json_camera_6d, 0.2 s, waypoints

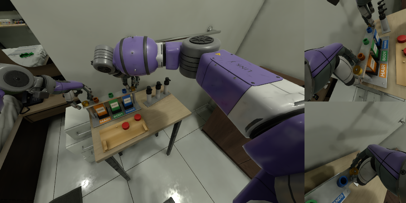R -110 -77 546, 2 68 73, 53 -63 57, 20, tips 11 29 123, 25 62 125, 4 65 126, -11 43 56. L -312 3 466, 2 68 73, -38 68 -62, 45, tips 15 -17 124, 24 -77 125, 6 -77 125, -10 -40 66. Base. Head -29 45. Camera 457, 0 -71 -70
{"right": {"position": [-0.110, -0.077, 0.546], "rotation": [-0.845, -0.377, 0.378, 0.534, -0.625, 0.569], "gripper": 0.020, "thumb": [0.011, 0.029, 0.123], "index": [0.025, 0.062, 0.125], "middle": [0.004, 0.065, 0.126], "ring": [-0.011, 0.043, 0.056]}, "left": {"position": [-0.312, 0.003, 0.466], "rotation": [0.925, 0.268, -0.271, -0.380, 0.683, -0.623], "gripper": 0.045, "thumb": [0.015, -0.017, 0.124], "index": [0.024, -0.077, 0.125], "middle": [0.006, -0.077, 0.125], "ring": [-0.010, -0.040, 0.066]}, "base": [0.000, 0.000, 0.000], "head": [-0.499, 0.781]}

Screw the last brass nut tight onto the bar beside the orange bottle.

{"right": {"position": [-0.110, -0.080, 0.543], "rotation": [-0.844, -0.378, 0.380, 0.536, -0.624, 0.568], "gripper": 0.022, "thumb": [0.012, 0.027, 0.123], "index": [0.025, 0.064, 0.125], "middle": [0.004, 0.066, 0.125], "ring": [-0.011, 0.043, 0.056]}, "left": {"position": [-0.312, 0.000, 0.464], "rotation": [0.925, 0.268, -0.271, -0.380, 0.684, -0.623], "gripper": 0.047, "thumb": [0.015, -0.015, 0.124], "index": [0.024, -0.077, 0.125], "middle": [0.006, -0.078, 0.125], "ring": [-0.010, -0.040, 0.065]}, "base": [0.000, 0.000, 0.000], "head": [-0.499, 0.781]}
